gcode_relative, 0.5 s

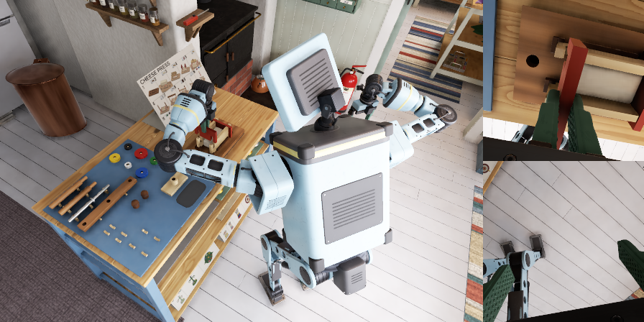R 326 -380 939, 1 -1 -100, 1 -100 1, 110. L 490 333 962, 0 1 -100, 60 -80 -1, 11. Base. Camera -462 587 1892, 59 -27 -76, -37 -93 4

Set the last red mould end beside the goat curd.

T2 G91 G1 X-1.1 Y-0.1 Z-22.9 A-0.5 B0.0 C0.5 S0.0
